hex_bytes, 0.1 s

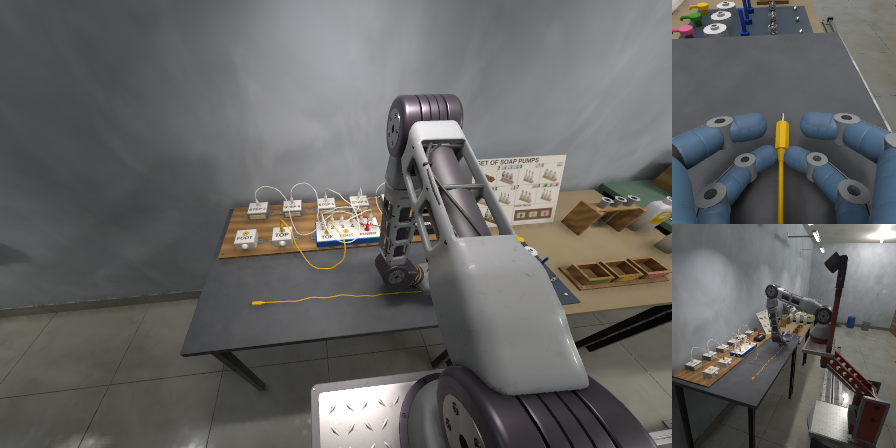R 373 664 382, 86 50 6, 7 0 -100, 22, tips 18 -19 131, 18 19 130, -18 7 144, -18 -14 146. Base. Head -6 45. Camera 692, 0 70 71, 100 0 0

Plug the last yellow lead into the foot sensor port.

8068017FC800800800D26800800800800800800800800800800800800800800800800800
